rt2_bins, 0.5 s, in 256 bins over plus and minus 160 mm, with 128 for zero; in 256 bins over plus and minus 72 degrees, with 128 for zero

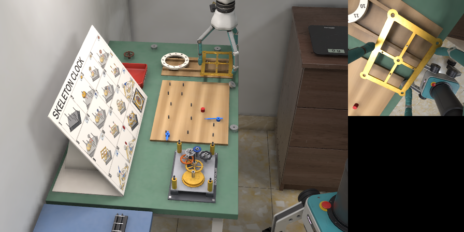R 422 -367 51, 0 0 -100, -97 25 0, 124, tips 0 -73 200, 53 38 199, -53 38 199. Base. Camera 770 931 946, -10 -76 -65, -99 15 -2

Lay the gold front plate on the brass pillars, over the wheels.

0 163 227 141 128 128 128 96 128 128 128 128 128 128 128 128 128 128 128 128
